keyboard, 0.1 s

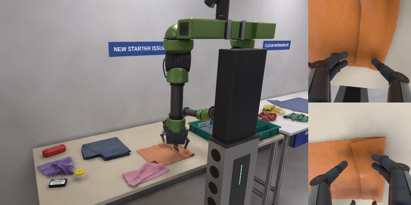R 108 755 1582, -2 100 -1, 86 3 52, 56, tips 0 -37 146, 12 36 146, -12 36 147. L 194 754 1438, -2 100 -1, 86 3 51, 55, tips 0 37 146, 12 -36 147, -12 -36 147. Base. Camera 815, 0 28 96, 100 0 0

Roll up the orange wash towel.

R> d2 r2 w1 z17 L> d3 r2 w2 z17
